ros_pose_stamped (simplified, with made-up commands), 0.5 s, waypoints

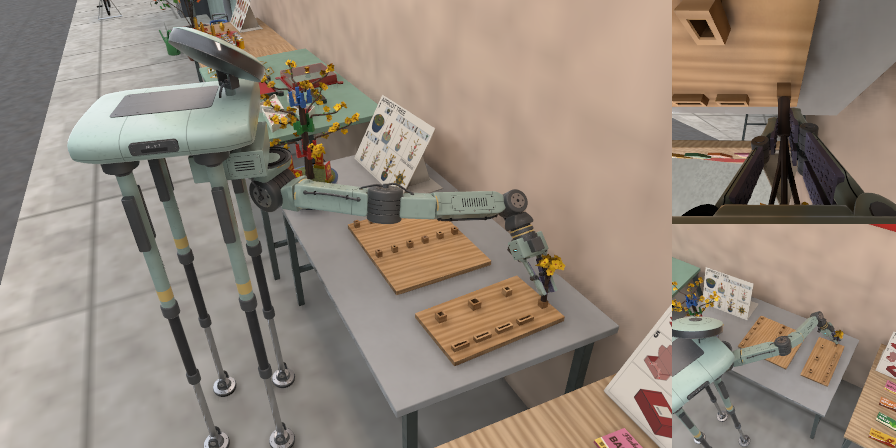R 945 -318 84, 23 -65 -72, 94 33 1, 14. Base. Camera 390 -1379 1070, 1 83 -56, 99 -6 -8
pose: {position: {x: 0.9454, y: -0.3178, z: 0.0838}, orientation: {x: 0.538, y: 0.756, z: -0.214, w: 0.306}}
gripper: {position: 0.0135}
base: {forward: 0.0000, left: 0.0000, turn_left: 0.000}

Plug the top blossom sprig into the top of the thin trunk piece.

pose: {position: {x: 0.9448, y: -0.3170, z: 0.1068}, orientation: {x: 0.538, y: 0.756, z: -0.213, w: 0.305}}
gripper: {position: 0.0000}
